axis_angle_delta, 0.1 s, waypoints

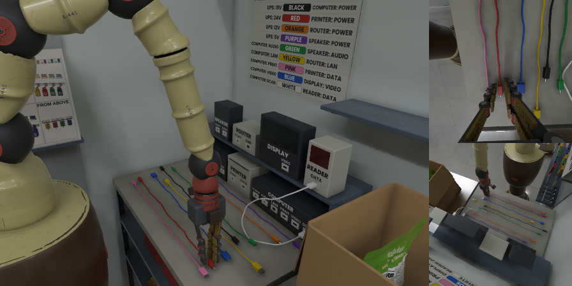R 441 -173 27, -1 -7 -100, 100 -1 -1, 18. Base. Camera 85 -756 660, 50 77 -40, 84 -54 0

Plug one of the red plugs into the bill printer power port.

position: -0.1 0.0 -0.5; rotation: -0.48 -0.82 0.31 0.2
base: 0.0 0.0 0.0
